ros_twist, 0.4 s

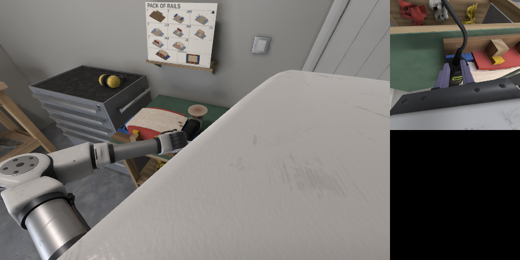R 580 -411 98, 39 -43 -82, 82 57 9, 26. Base. Head -52 42. Camera 222 -66 664, 46 -59 -67, -79 -62 0

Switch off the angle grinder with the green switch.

twist: {linear: {x: -0.007, y: 0.025, z: 0.007}, angular: {x: 0.01, y: 0.00, z: 0.00}}
gripper: {position: 0.038}
cmd_vel: {linear: {x: 0.000, y: 0.000}, angular: {z: 0.000}}
head: {pan: 0.00, tilt: 0.00}
